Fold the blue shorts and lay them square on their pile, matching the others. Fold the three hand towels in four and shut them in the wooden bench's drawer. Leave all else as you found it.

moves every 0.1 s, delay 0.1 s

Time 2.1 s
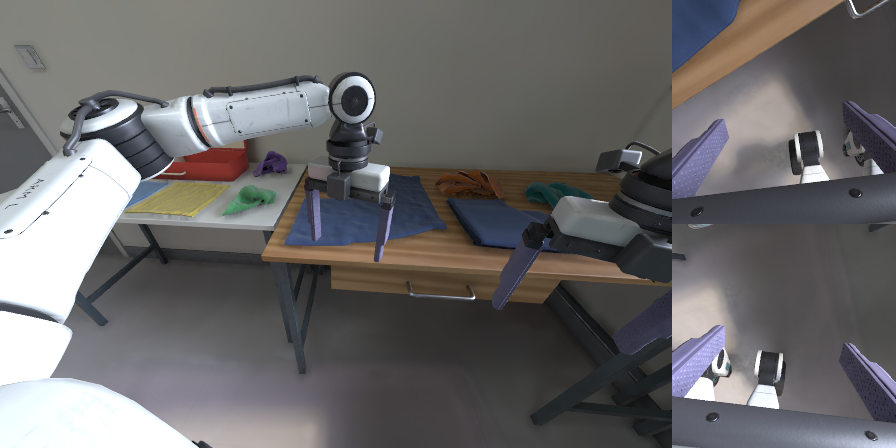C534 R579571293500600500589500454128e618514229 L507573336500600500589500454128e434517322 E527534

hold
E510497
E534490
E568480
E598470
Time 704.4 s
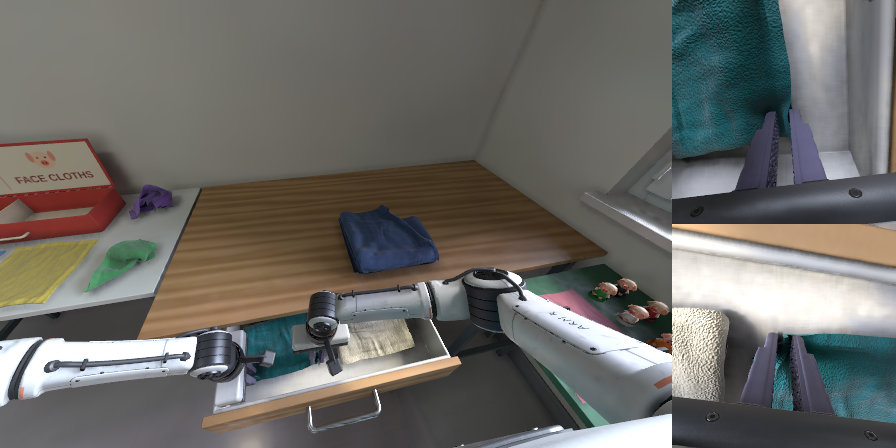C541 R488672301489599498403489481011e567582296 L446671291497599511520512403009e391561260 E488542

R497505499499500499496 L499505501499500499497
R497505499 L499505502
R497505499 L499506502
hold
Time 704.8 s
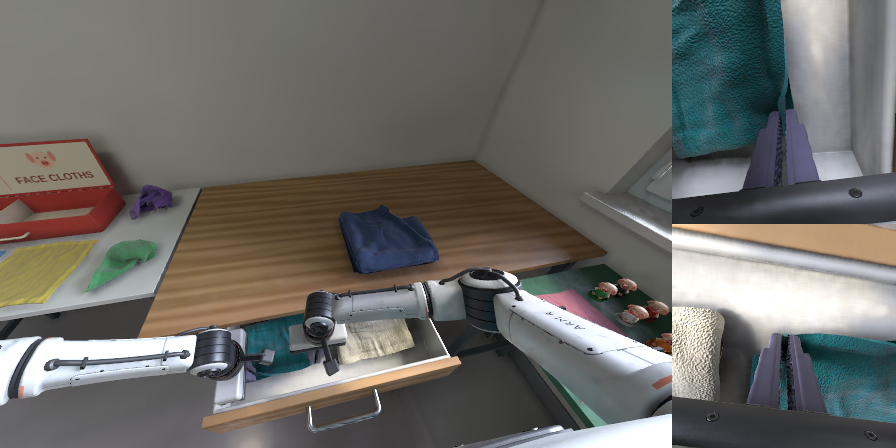C541 R487672301490599498402489481008e565582296 L446671292498599511520511403006e391561261 E488542

L499505502
L499505502499500500490
hold
L499506501
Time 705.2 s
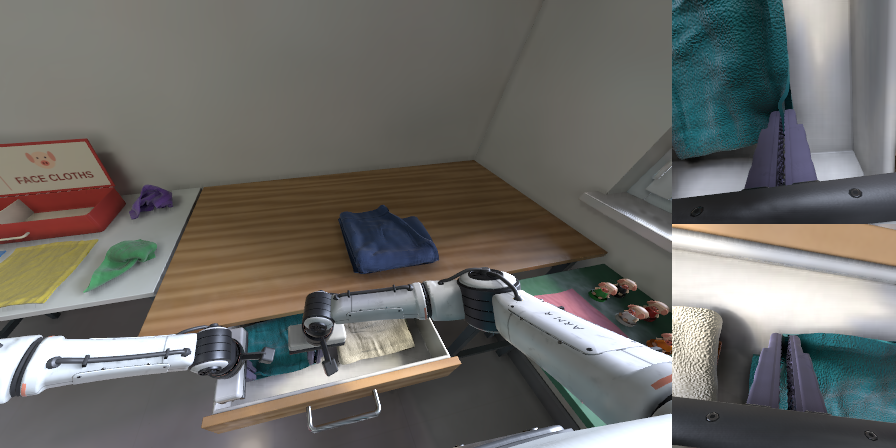C541 R487672301490599498402489481008e565583296 L446671292498599511520511403004e391561261 E488542

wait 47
R499504499 L499505501
R499500500 L499500502
R499493501 L498493503
R500485503 L498485504
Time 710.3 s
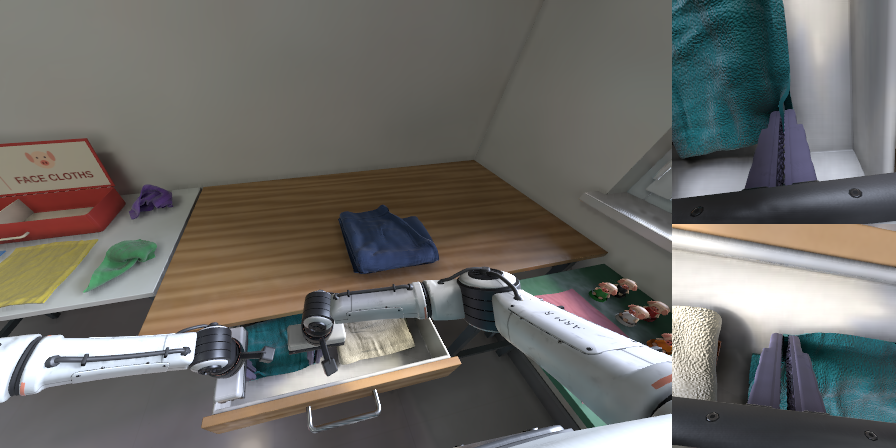C542 R487670301490599498402490481006e566582296 L446670292498599510520510403003e390560260 E488542

R500480504500500500490 L499480503e496485502
R500485502 L500486502e498489502
hold
hold
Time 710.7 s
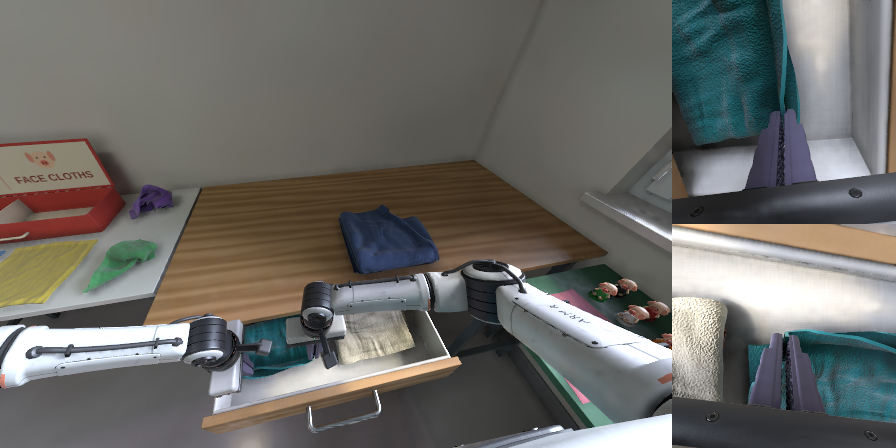C542 R487664302490599498402490481004e567580298 L446664293498599510520510403003e389556261 E488542

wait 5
R499501500
L500501500
R500501500
hold
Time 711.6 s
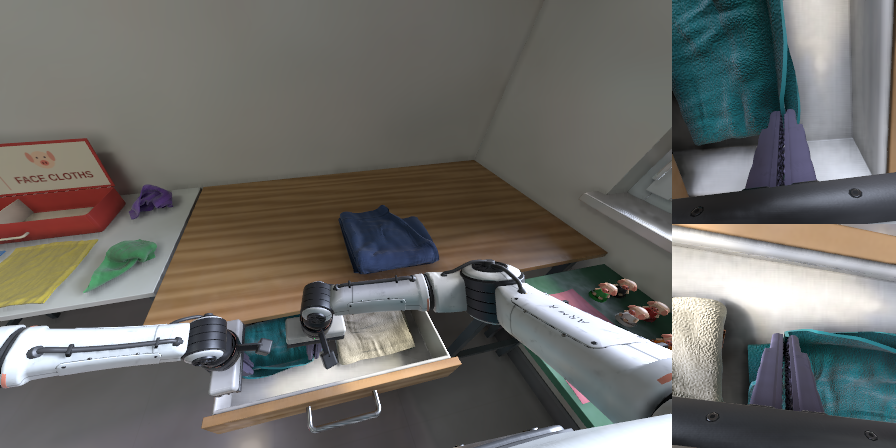C542 R487665302490599498402490481004e566580298 L446665293498599510520510403003e389556261 E488542

hold
L500502500502501500500
L500505499504501501500
L500508498506500502500
L501509498507500502500
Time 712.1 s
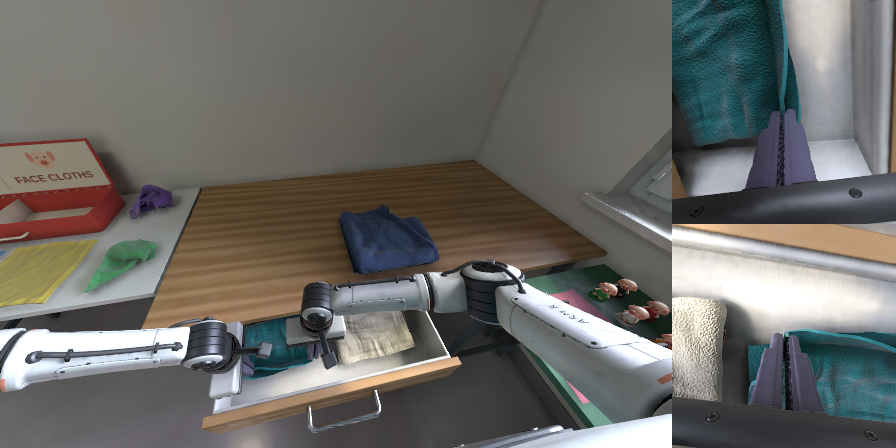C542 R487665302490599498402490481004e566580298 L446666293497599514519514403003e389558260 E488542

L501507498506500501500
L500505499504500500500
L500502500502500500500
hold
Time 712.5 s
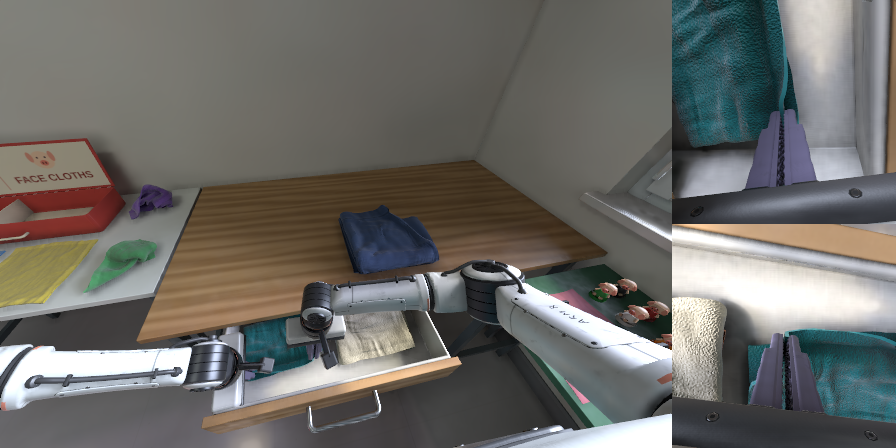C542 R487665302490599498402490481004e566580298 L446669292496598521519522404003e389561258 E488542

hold
hold
L500500498500500500510
L500499496501500500521
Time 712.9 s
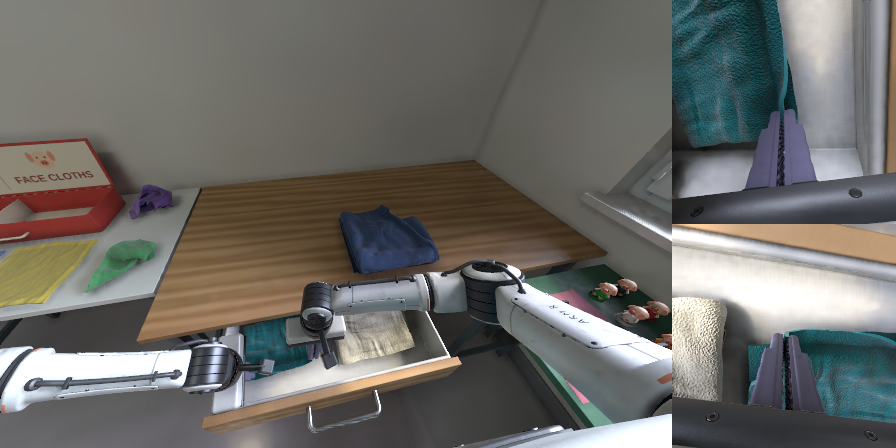C542 R487665302490599498402490481004e566580298 L446669292496598522519522404003e389561258 E488542

L501499494
L502499493500500500529
L501500493
L501502494
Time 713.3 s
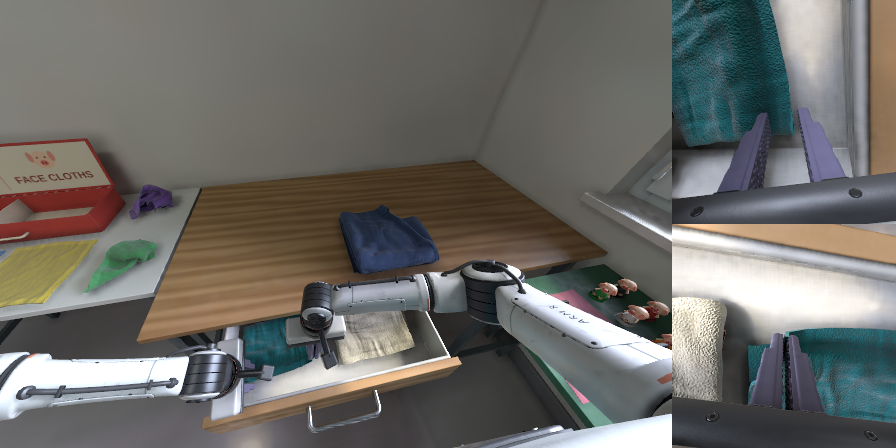C542 R487665302490599498402490481004e566580298 L447668289496597522519523404032e388562257 E488542

L500505497
L500508499
L500509499
L501508499
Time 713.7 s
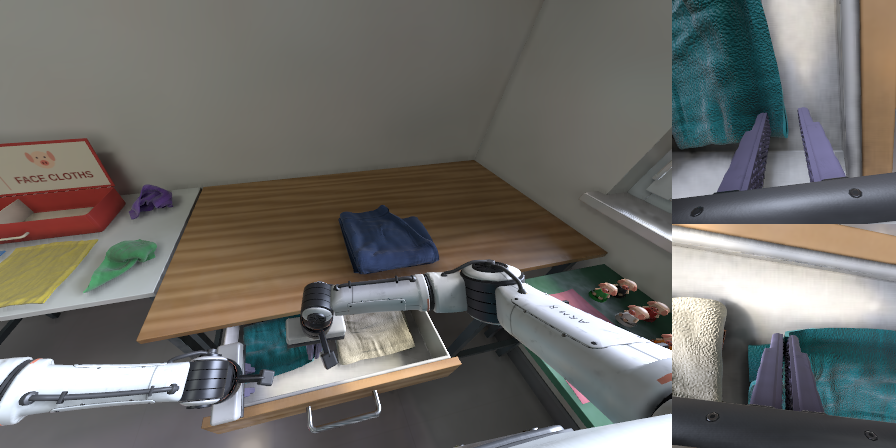C542 R487665302490599498402490481004e566580298 L447671288496597522519522404032e389564257 E488542

L500507500
L500506500
hold
hold
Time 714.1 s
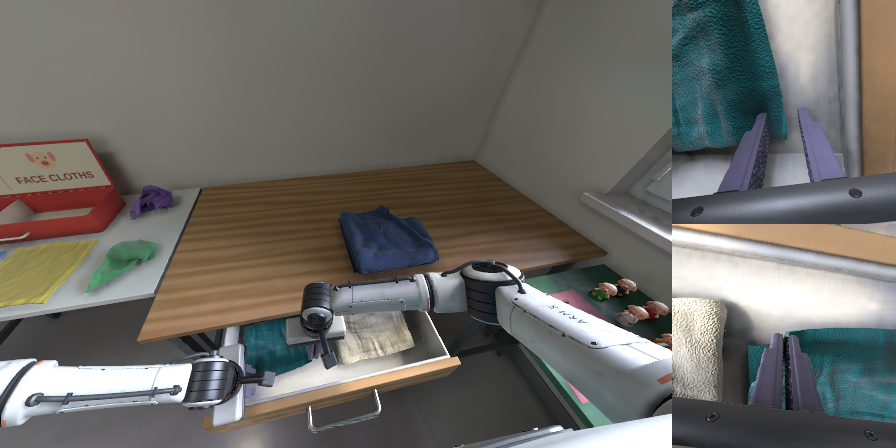C541 R487665302490599498402490481004e566580298 L447672288496597522519522404032e389564257 E488542

L500506501501500500494
L500506503501500501488
L499506504
R500500501 L498505510502500500493
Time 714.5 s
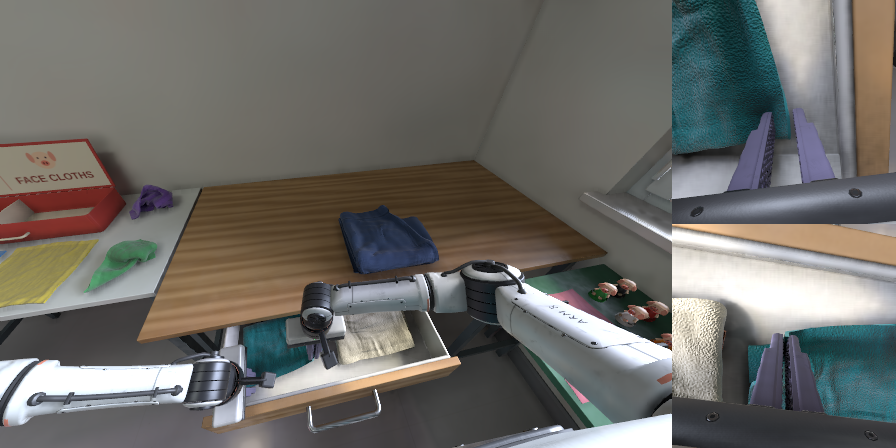C541 R487665302490599498402490481004e566580298 L447672288495598522518522404020e390564258 E488542

L498505507
L498504505500500500494
L498504506
L498504505500499500496
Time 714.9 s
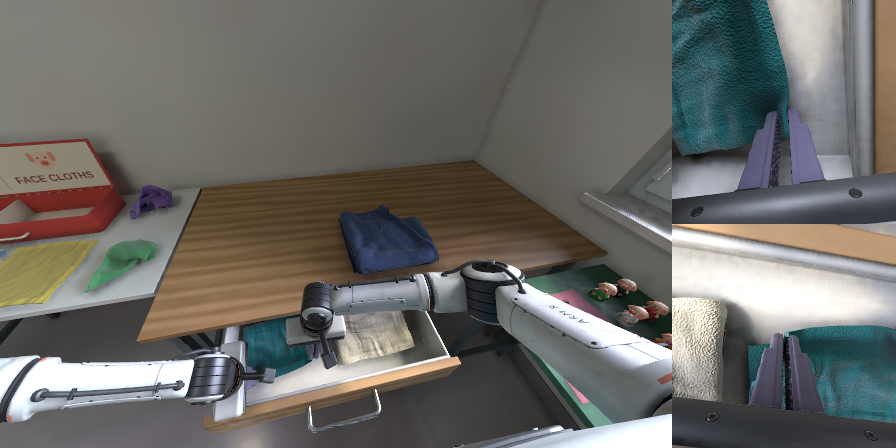C541 R487665302490599498402490481004e566580298 L447672290496597522518523404011e390564258 E488542

L498504505
L497505504
L497505502500500501500
hold
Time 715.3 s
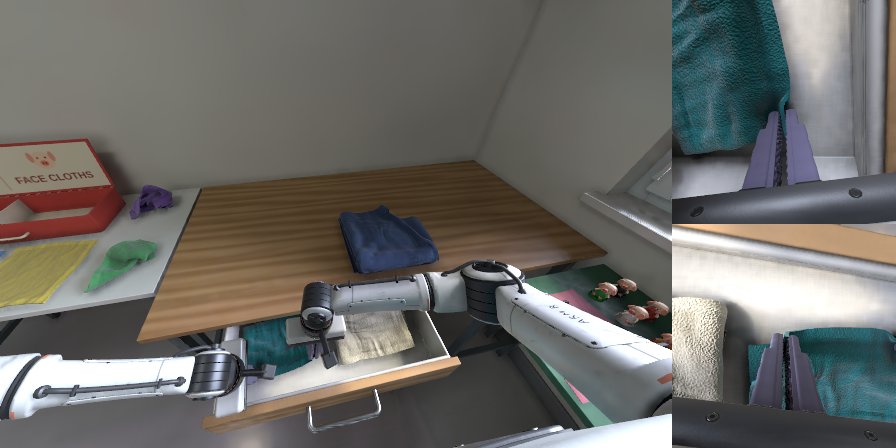C541 R487665302490599498402490481004e566580298 L447672291496597523519523405006e390564258 E488542

hold
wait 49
L498504501
L497499502e501496504
L497493503499500500490
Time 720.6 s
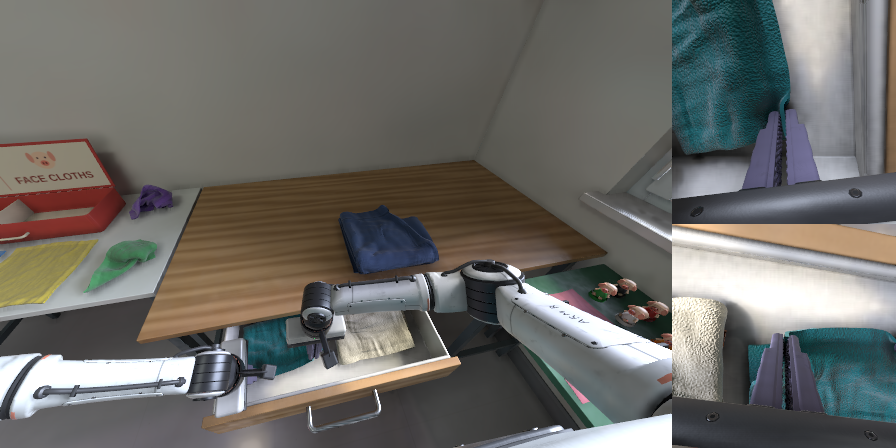C541 R487665302490599498402490481004e566580298 L446671292496597523519523405005e390563258 E488542

L498485503
L499479503
L499485502
hold
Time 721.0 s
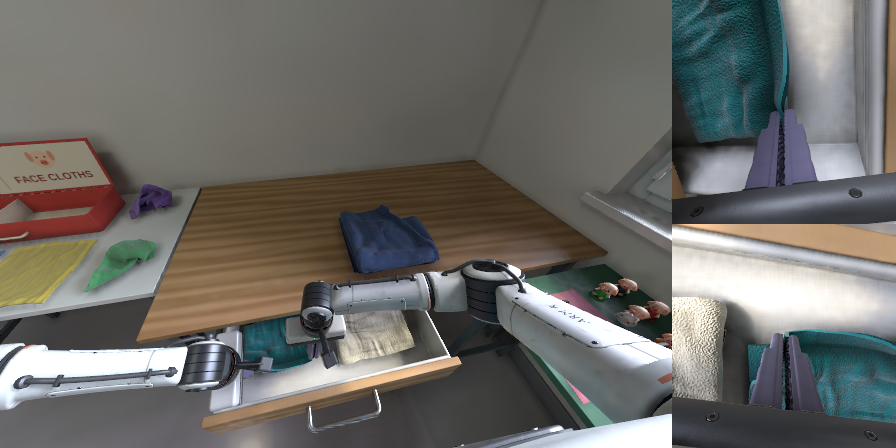C541 R487664302490599498402490481004e566580298 L446664293496597522519523404003e388558258 E488542

hold
hold
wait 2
R500494501 L500494501
R500487502501500501500 L500487502498500500500
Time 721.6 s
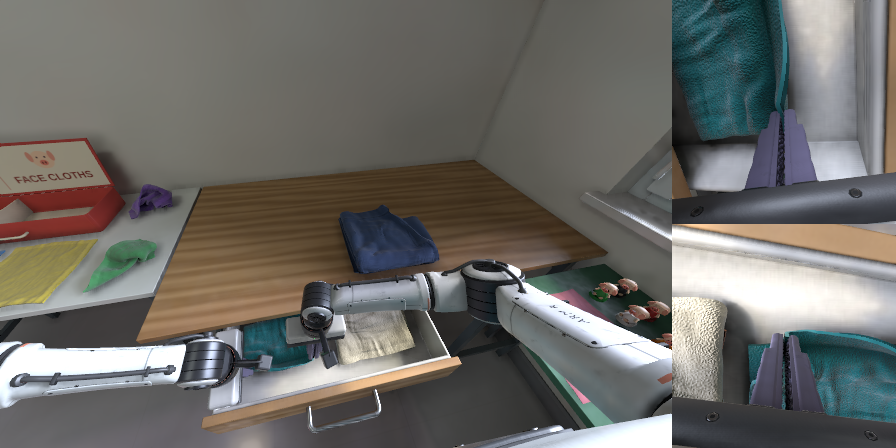C542 R487664302490599498402490481004e567579298 L446663293496597522519522404003e388558258 E488542

R500481503 L499481504497500500500
R500477504501500500500 L499477505496499499500
R499474504501500500500 L499475504495499499500
R499474504501500500500 L498474504495500500500
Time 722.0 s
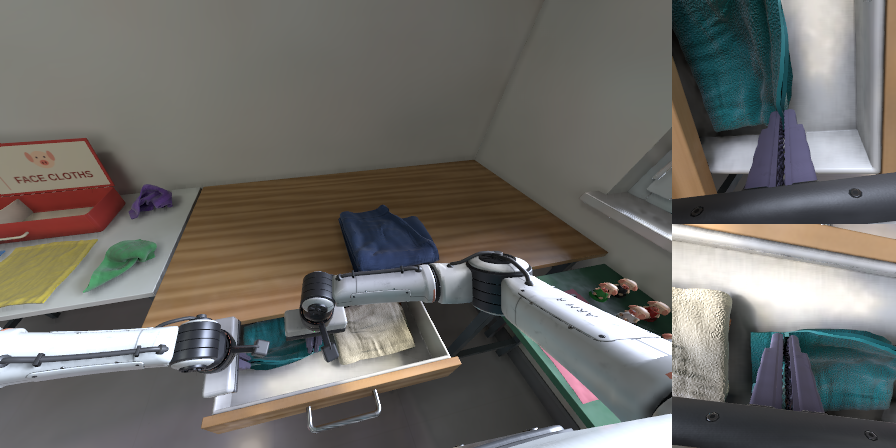C542 R487654303489599500403489480004e568575301 L446654294497599516520517403003e386552259 E488542

R500475504501500500500 L499474504497500500500e497481502
R500475503501500500500 L499475504497500499500e497481501
R500474502 L499475503
R500474503 L499474504
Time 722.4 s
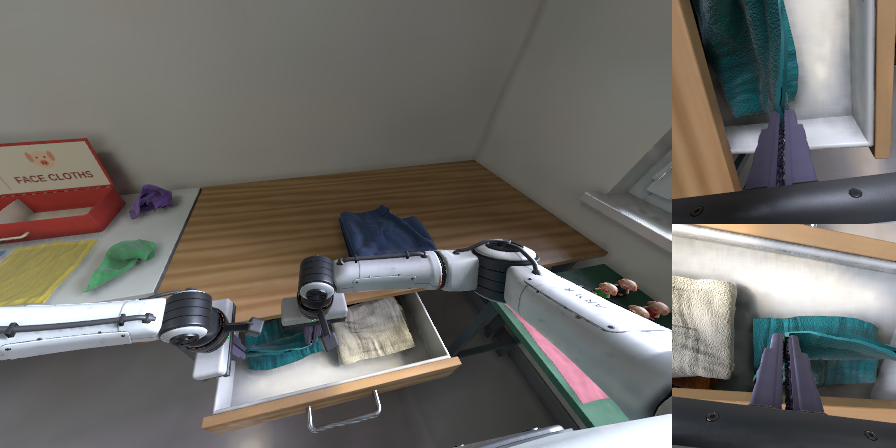C542 R487643305489599501403489480004e569571303 L445643296498599512519513403003e385544259 E488542

R499474503 L499474503
R499474502 L500474502
R500474500 L500474501
R500474498499500500500 L500475498499500500500
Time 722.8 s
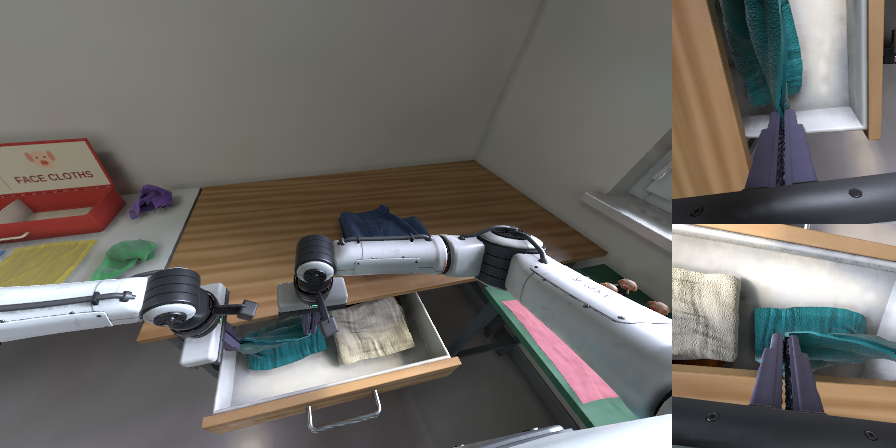C542 R486631306489599501403489480004e569566305 L445631297498599513519513403003e383538258 E488542

R501475494498500500500 L501475494498500500500
R502477490497500499500 L502477490497500500500
R503486483496500499500e500493503 L503486483496500500500
R504494476496500499500 L505495477495500499500e499494498
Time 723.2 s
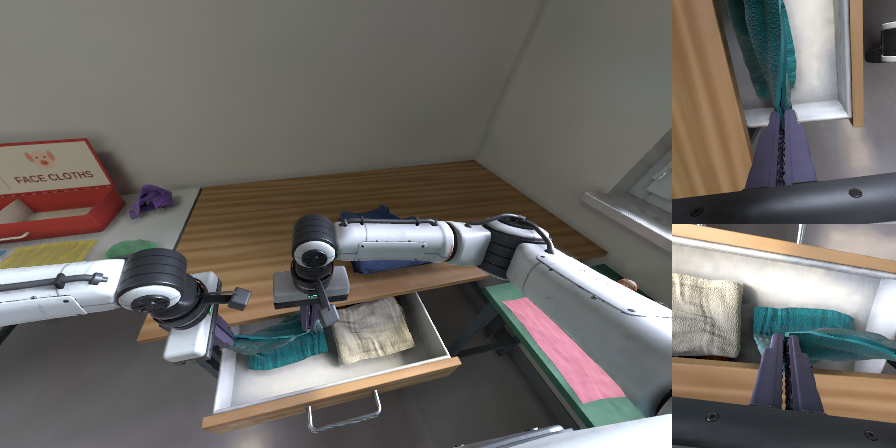C542 R487622301489599497402489481004e569562307 L445622293498600509519509402003e382534256 E488542

R506499473496500499500 L506499474496500499500
R506500473496500499500 L505499474496500499500
R505501479497500500500 L504501478
R503500486498500500500 L503500486497499500500
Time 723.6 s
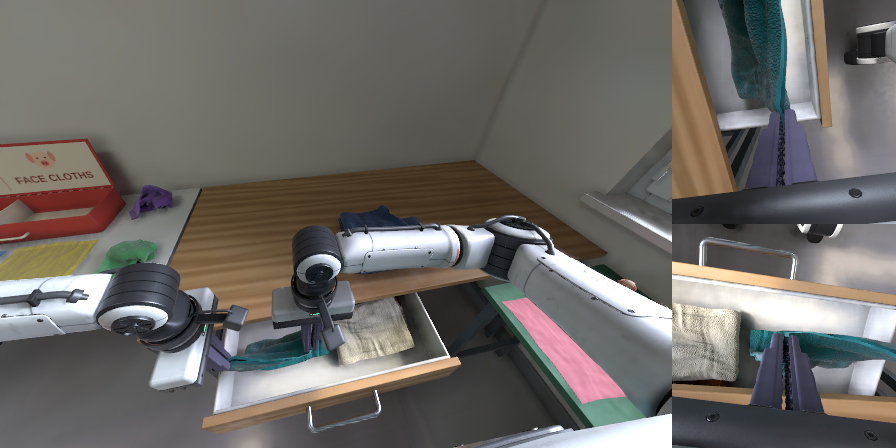C541 R489622290490599492402489481004e570564306 L448622282499600504519504402003e381534254 E488542

R501500493 L501500493
hold
R500500500499500500500
hold
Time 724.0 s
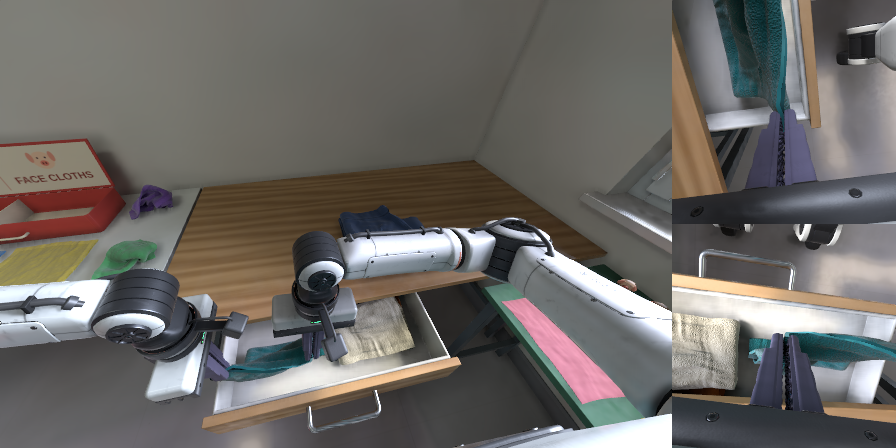C542 R490622288491599491402489482004e570564306 L448622280499600502520502402003e381534255 E488542

R500500500500500500500
hold
hold
hold
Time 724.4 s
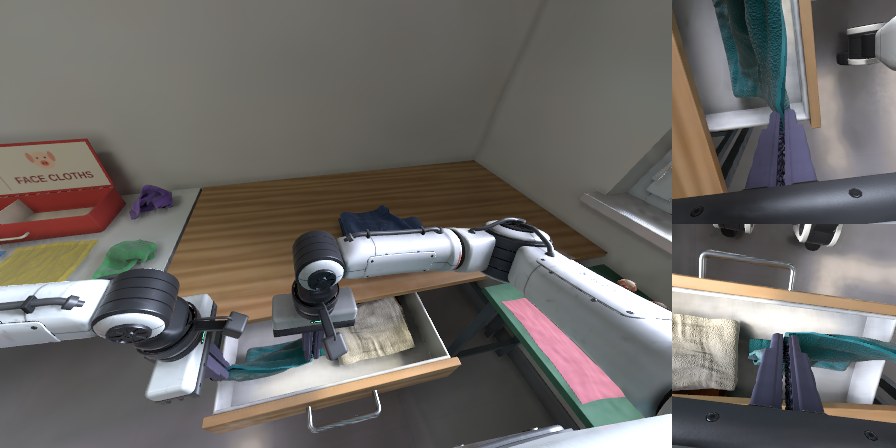C542 R490622288491599491402489482004e570564306 L448622280499600502520502402003e381534255 E488542

hold
hold
hold
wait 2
R500495501 L500496501
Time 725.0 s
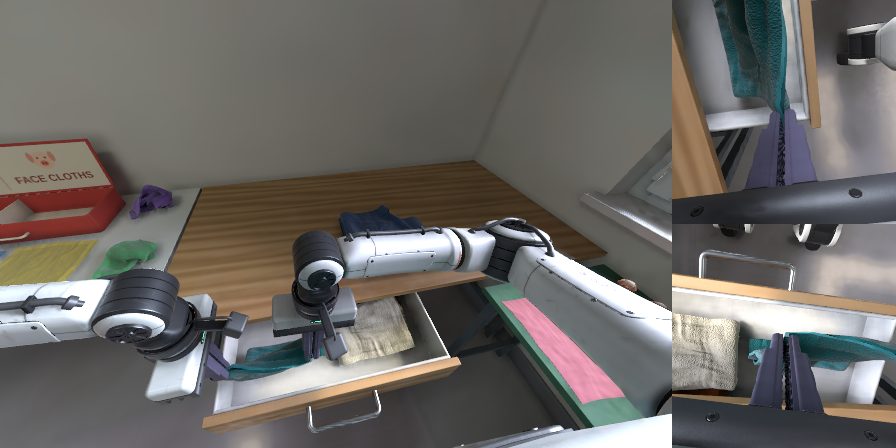C542 R490622288491599491402489482004e570564306 L448622280499600502520502402003e381534255 E488542

R500490502 L500490502500500499500
R499485503 L500485503
R499482504 L500482503
R500480503500500499500 L499480503500501500500
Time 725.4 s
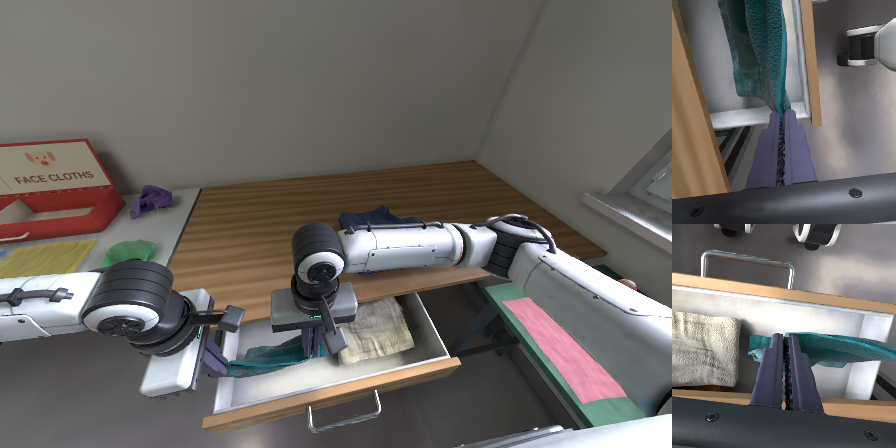C542 R490617289490599491402489481004e569561307 L448617281500600502520502402003e380531253 E488542

R500480502 L499480502
R500480501 L500480500
R500480499 L500480498
R500480498 L501480497
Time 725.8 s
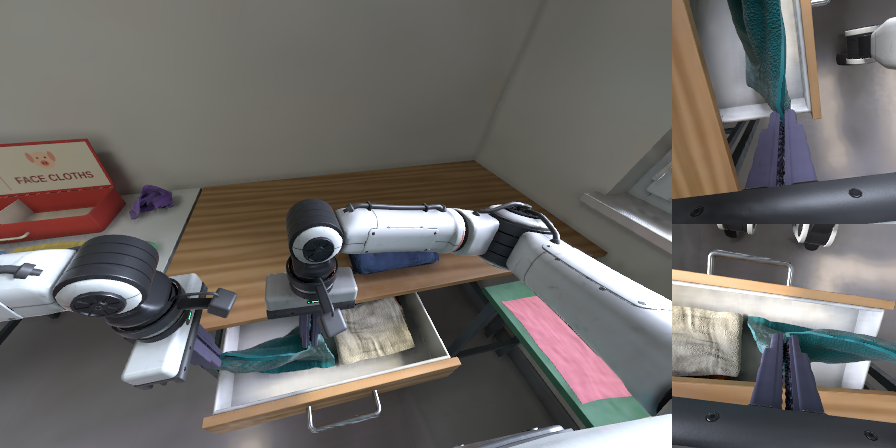C542 R490607290491599491402490482004e568557309 L448607282500600502519502402003e379527252 E488542

R500480495 L501481496499500500500
R502482492499500499500 L502482493498500499500e500489496
R503484489498500499500e497489503 L502484489497500499500
R502488490498499500500e499485503 L502488490
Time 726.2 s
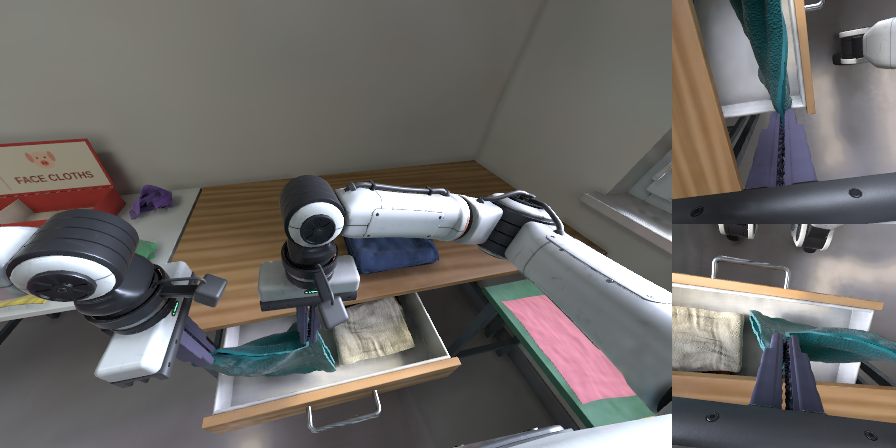C542 R490600287492599490402490482004e566552310 L448599279501600501519501402003e379522250 E488542

R501492493498500500500e503485503 L501492493498500500500
R501496496 L501497496
hold
hold
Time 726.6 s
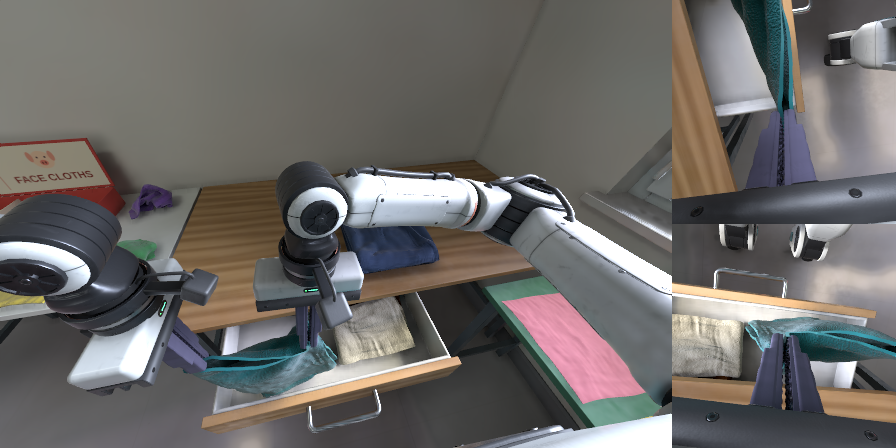C542 R491596285492599488402490482004e567548311 L449597277501600499519499402003e379521250 E488542

hold
hold
hold
hold
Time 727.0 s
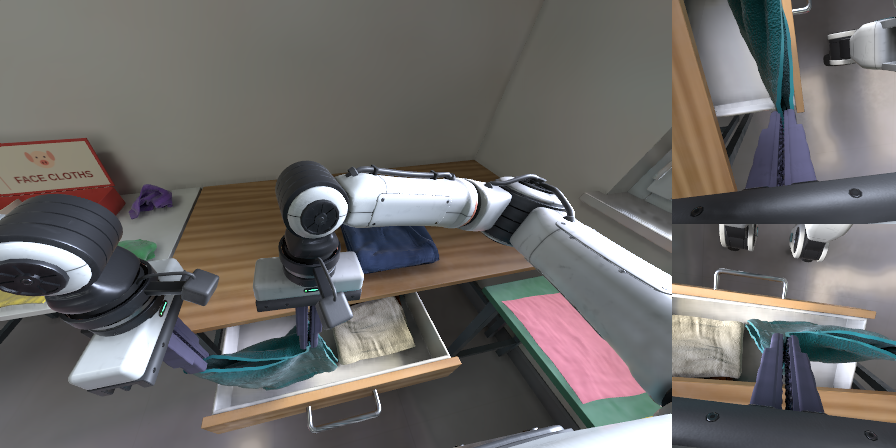C542 R491596285492599488402490482004e567548311 L449597277501600499519498402003e379522250 E488542

hold
hold
hold
hold
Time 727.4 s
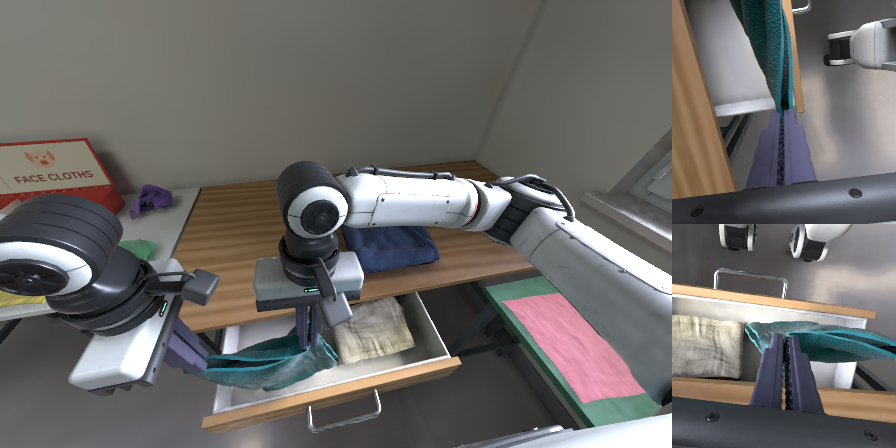C542 R491596285492599488402490482004e567548311 L449597277501600499519498402003e379522250 E488542

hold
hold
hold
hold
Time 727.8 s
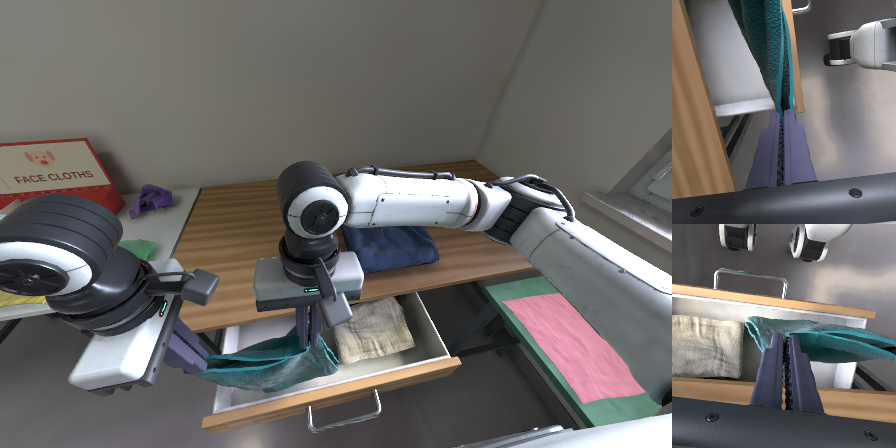C542 R491596285492599488402490482004e567548311 L449597277501600499519498402003e379522250 E488542

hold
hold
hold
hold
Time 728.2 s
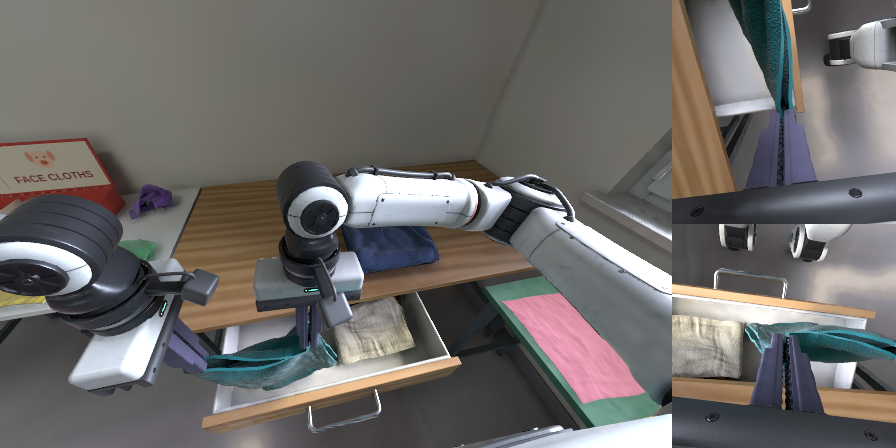C542 R491596285492599488402490482004e567548311 L449597277501600499519498402003e379522250 E488542

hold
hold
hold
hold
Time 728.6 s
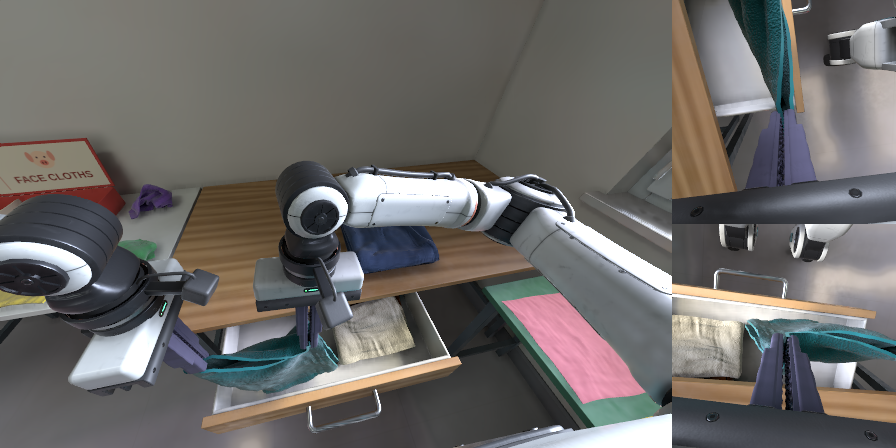C542 R491596285492599488402490482004e567548311 L449597277501600499519499402003e379522250 E488542

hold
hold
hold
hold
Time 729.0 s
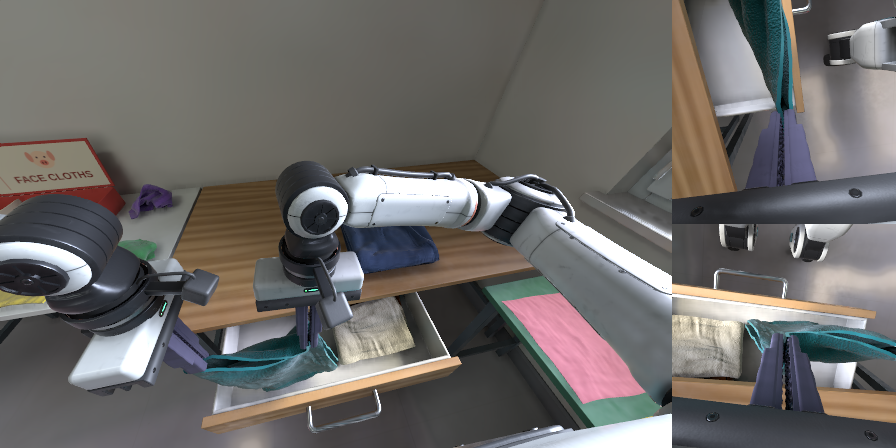C542 R491596285492599488402490482004e567548311 L449597277501600499519499402003e379522250 E488542

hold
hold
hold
R500502499 L500500499
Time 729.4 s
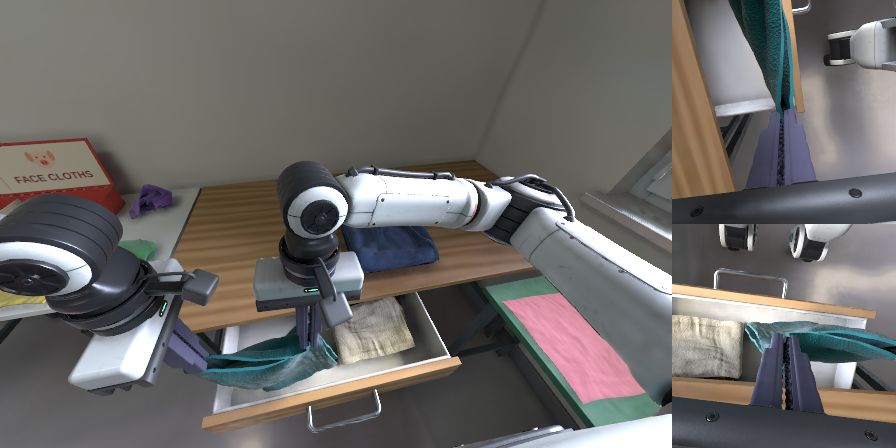C542 R491596285492599488402490482004e567548311 L449597277501600499519499402003e379522250 E488542

R500504498 L500500498
R500507497 L500500497
R500508496 L500501496
R500508496 L501501496
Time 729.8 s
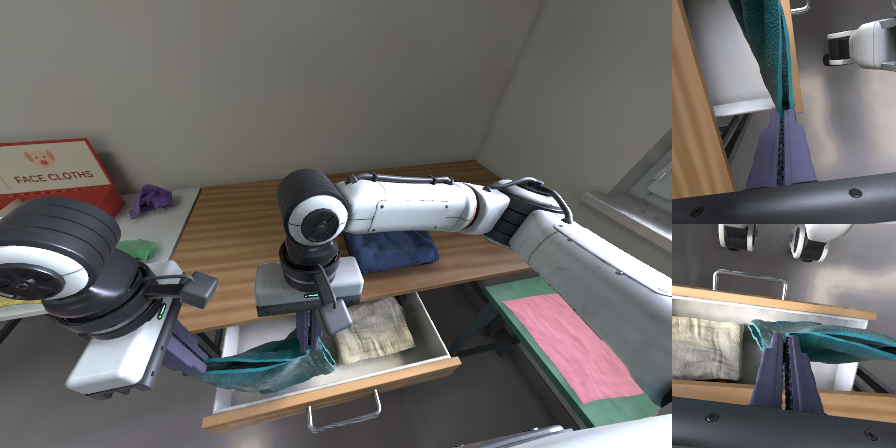C542 R491599284492599488402490482004e567550311 L449597275501600499519499402003e379522249 E488542

R500508497 L501501496
R501507497 L501501497
R501505498 L500501498500499500500
hold
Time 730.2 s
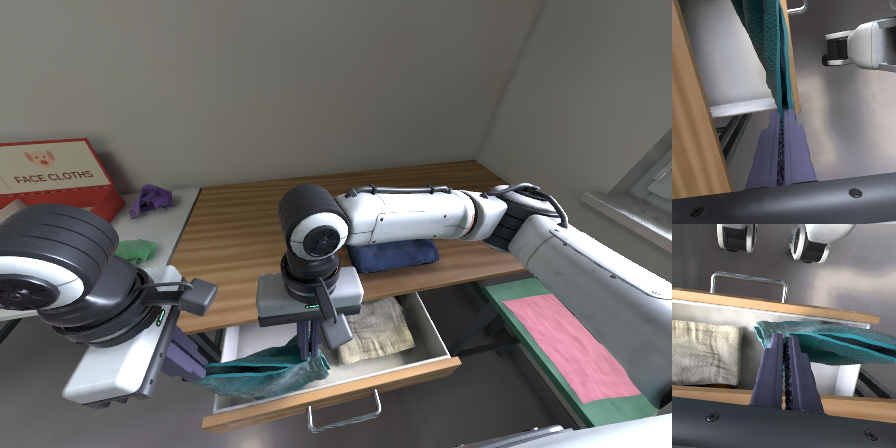C542 R491602282492599488402490482004e567551310 L449597274501600499520499402003e379522249 E488542

hold
hold
hold
hold
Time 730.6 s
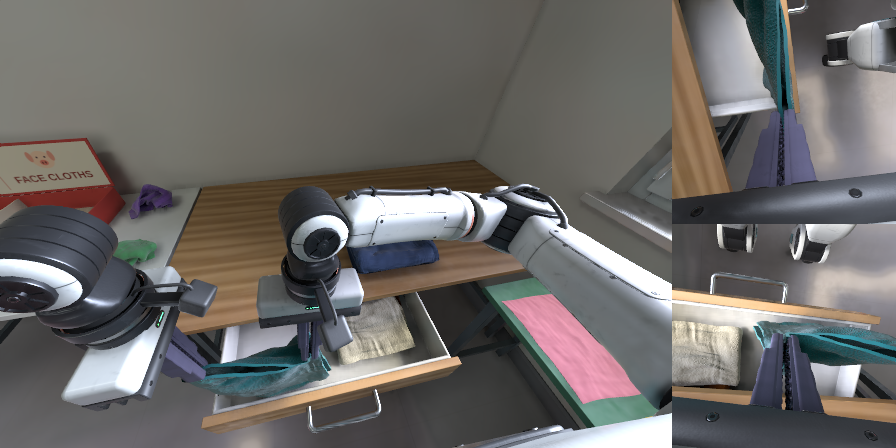C542 R491602282492599488402490482004e567551310 L449597274501600499520499402003e379522249 E488542

R500499500
hold
hold
hold
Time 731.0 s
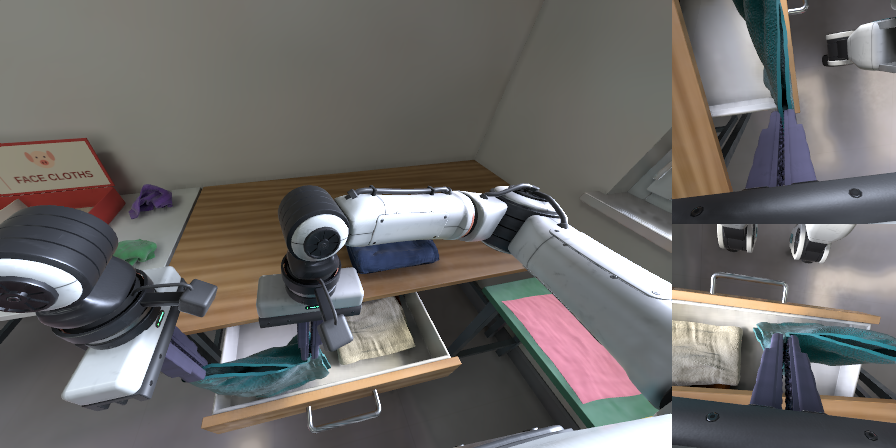C542 R491602282492599488402490482004e567551310 L449597274501600499520499402003e379522249 E488542

hold
hold
hold
hold
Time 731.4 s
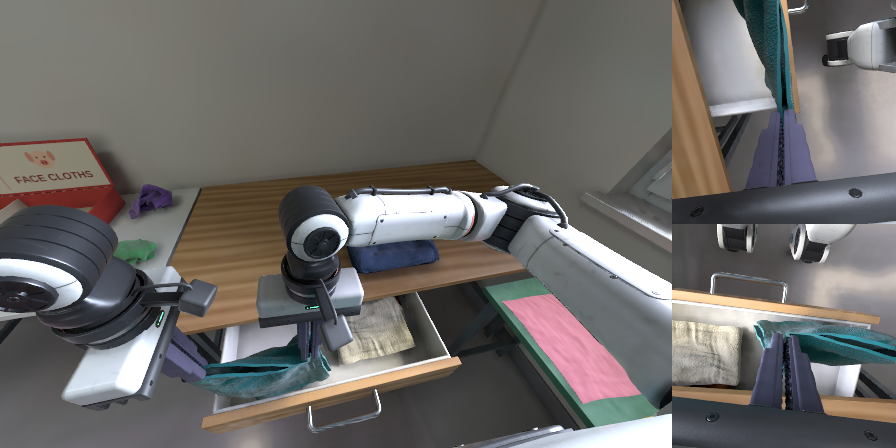C542 R491602282492599488402490482004e567551310 L449597274501600499520499402003e379522249 E488542

hold
hold
hold
hold
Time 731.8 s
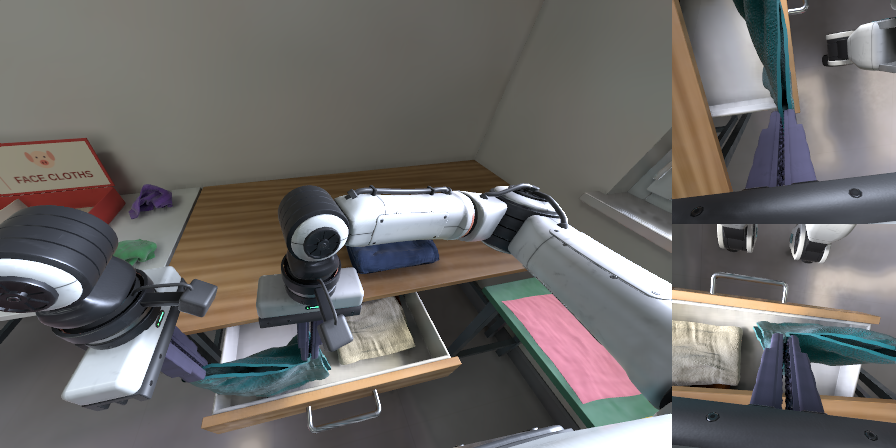C542 R491602282492599488402490482004e567551310 L449597274501600499520499402003e379522249 E488542

R499504504 L499504503
R499508508 L499508507
R498511512501500501500 L498512511500500501500
R497512514 L497513514501500501500
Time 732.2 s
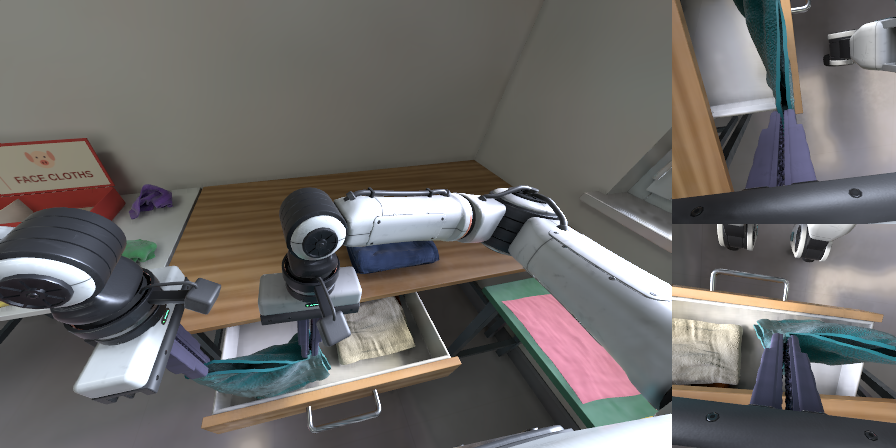C542 R490605285492599489402490482004e568552310 L449600277500600499520499402003e379523251 E488542

R497512517502500501500 L497512517502500500500
R496511519503500501500 L496511519503500500500
R496511519503500501500 L496511519503500501500
R496512518 L497512518503500501500
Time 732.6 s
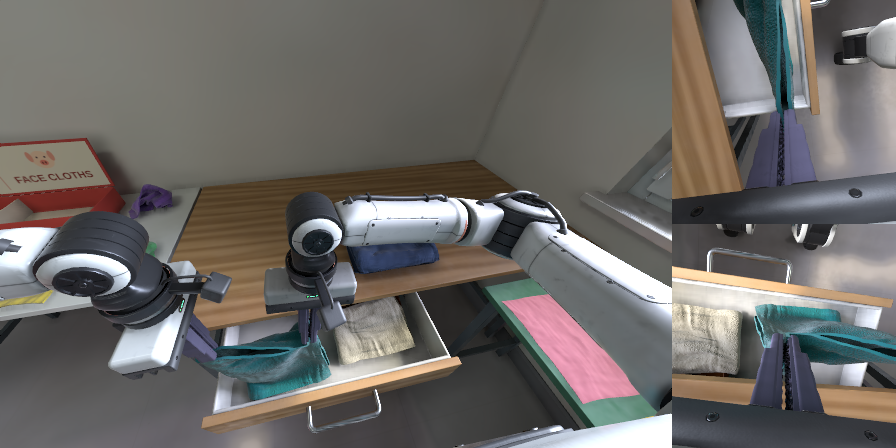C542 R489610293491599492402489481004e569554309 L447606285499600502520502402003e380526253 E488542

R497513518503500500500 L497513517
R497514516503500501500 L496514517502500500500
R496514515503500501500 L496515516503500500500
R497515515 L497515515503500501500e503504505
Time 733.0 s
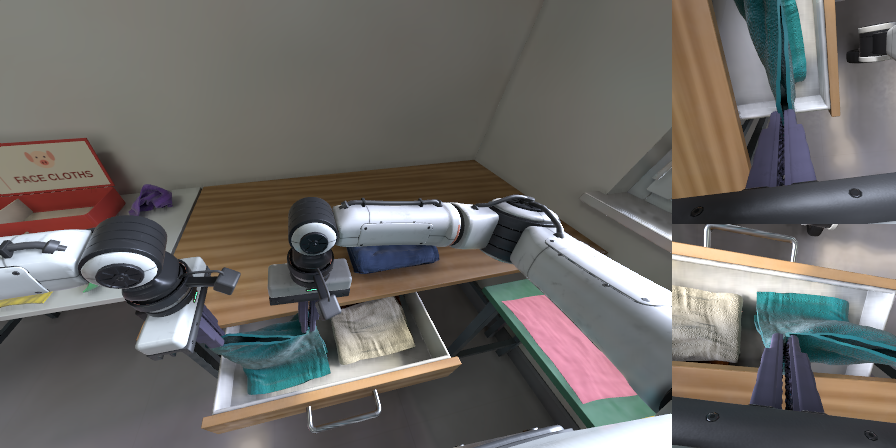C542 R487616300490599495402489481004e569556309 L446612292499600505520505402003e381529255 E488542

R497515515502500501500 L497515515503500501500e503503505
R497515515503500501500 L497515516503500500500
R497515515503500501500 L497515515503500500500
R496515515503500500500 L497515515
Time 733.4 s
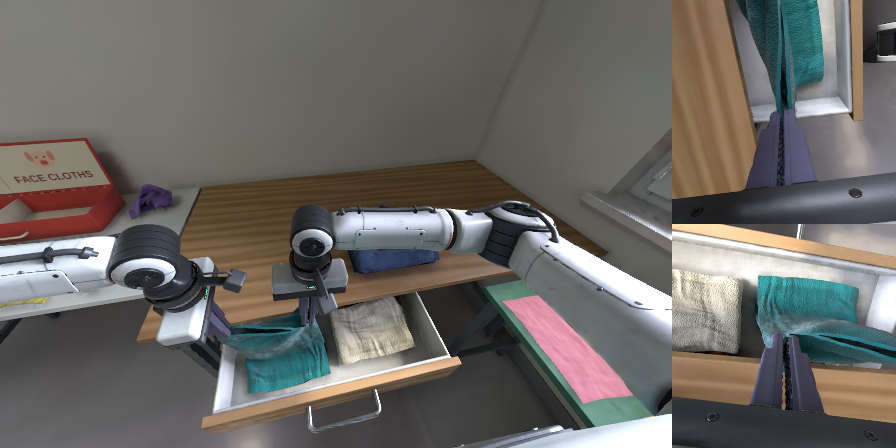C542 R486623307489599498403489480004e568558308 L444619299498600509520509402003e382532257 E488542

R497515516503500501500 L497515515503500501500
R497514515503500501500 L497515514503500501500
R498511512 L498512512
R498507508502500500500 L498508508502500500500
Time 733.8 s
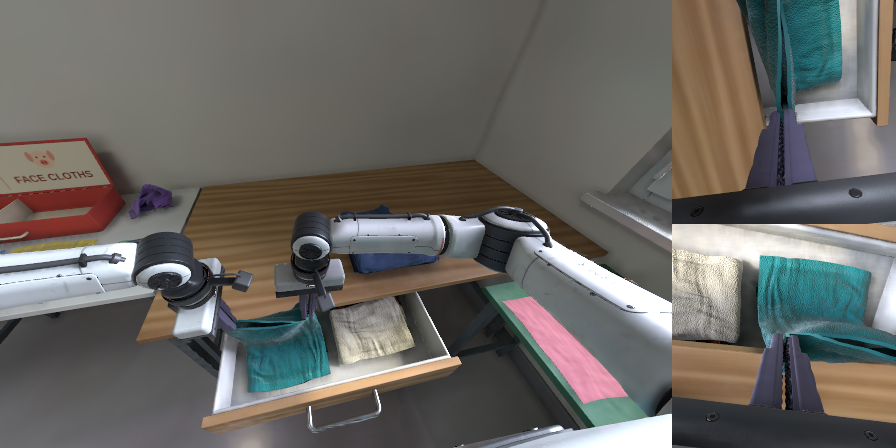C542 R485629313489599502403489480004e567560308 L443625305497599512519512403003e384535259 E488542

R500504504 L499504504
hold
hold
hold
hold
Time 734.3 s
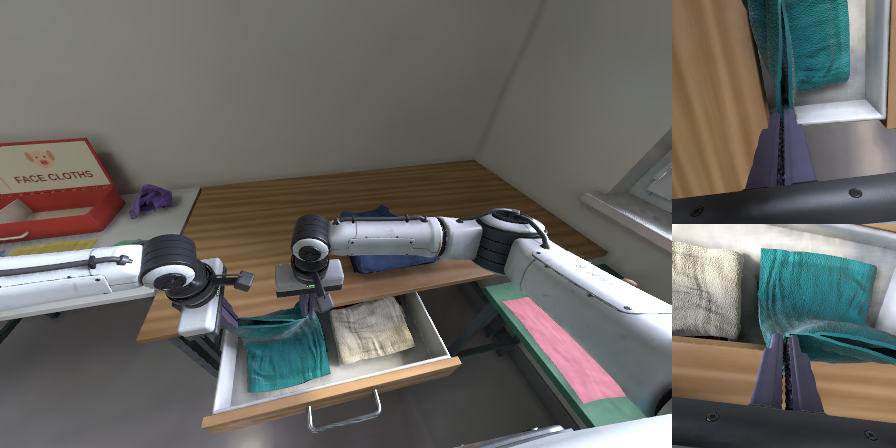C542 R485630314489599503403490480004e567561308 L443626306497599513519513403003e384536259 E488542

hold
L500499500
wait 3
R500503502501500501500 L500504502502500500500
R500508504502500501500 L500509504503500501500
R500512505504500501500 L500514505504500501500
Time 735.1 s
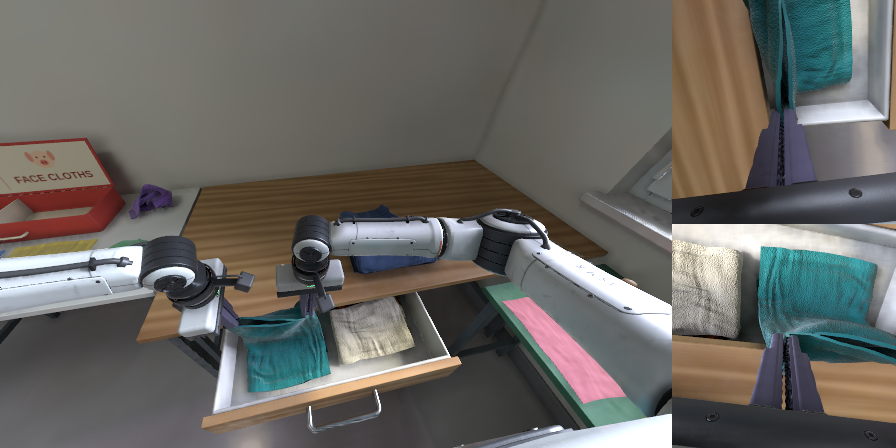C542 R485631315488599504403489480004e568561307 L443627307497599515519516403003e384536259 E488542

R500514506506500501500 L500517506506500501500
R500516505506500501500 L501519505507500501500
R501517502505500501500 L501519502506500501500
R501516500505500501500 L502519500505500501500e503510502
